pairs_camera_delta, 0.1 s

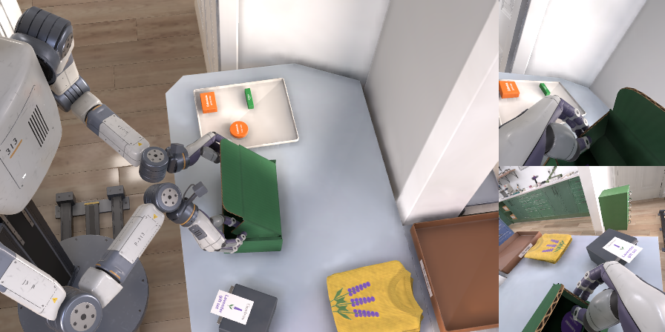R -27 161 1583, 68 -2 73, 30 92 -25, 13, tips 14 32 124, 24 59 125, 6 61 125, -10 42 57, -22 41 52. L -36 -25 1691, 89 38 25, -24 86 -44, 0, tips 16 -38 124, 23 -53 125, 6 -52 125, -10 -43 56, -22 -41 51. Base. Camera 2443, 2 -49 -87

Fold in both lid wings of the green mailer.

R: position x=+0 y=+0 z=+1 rotation rx=-0.1 ry=-0.1 rz=+0.1 grip=+11 thumb thumb_x=+1 thumb_y=-3 thumb_z=+0 index index_x=+0 index_y=+8 index_z=+1 middle middle_x=+0 middle_y=+5 middle_z=+0 ring ring_x=+0 ring_y=+0 ring_z=+5 little little_x=+1 little_y=-1 little_z=+4 | L: position x=+1 y=+2 z=+3 rotation rx=+0.4 ry=-0.2 rz=+0.2 thumb thumb_x=-4 thumb_y=-9 thumb_z=-3 index index_x=-1 index_y=+6 index_z=-2 middle middle_x=+0 middle_y=+3 middle_z=-2 ring ring_x=+0 ring_y=+0 ring_z=+0 little little_x=+1 little_y=+1 little_z=+1 | base forward=+0 left=+0 turn_left=+0.0
